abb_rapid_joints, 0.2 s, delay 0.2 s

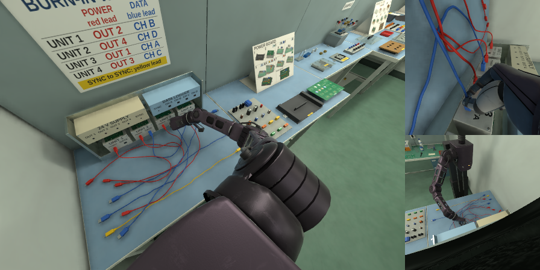R joints 18 44 -25 75 92 -35 -116, 556 -286 922, 72 -14 -67, 19 98 1, 0, tips 13 30 104, 15 44 106, 6 36 56, -8 33 51, -18 33 45. Torso joints 815. Base. Head -45 55. Camera 95 -52 1525, 41 -40 -82, -71 -71 0
MoveAbsJ [18.4,43.5,-24.9,74.7,91.8,-34.5,-115.8], vmax, fine, tool0;
g_MoveTo 0.0;
Set_thumb [13.5,30.4,104.2];
Set_index [15.4,44.2,105.9];
Set_middle [5.6,36.2,55.8];
Set_ring [-8.2,33.3,50.6];
Set_little [-17.6,32.9,45.2];
Set_torso [814.8];
Set_base [0.0,0.0,0.0];
Set_head [-44.9,55.1];

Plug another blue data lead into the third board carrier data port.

MoveAbsJ [21.2,41.7,-24.6,70.1,93.0,-35.8,-119.1], vmax, fine, tool0;
Set_thumb [14.5,47.2,97.6];
Set_index [17.0,25.6,97.4];
Set_middle [5.6,36.7,53.7];
Set_ring [-8.3,33.4,49.5];
Set_little [-17.5,33.9,43.5];
Set_base [0.2,-0.1,0.0];
Set_head [-44.8,55.0];
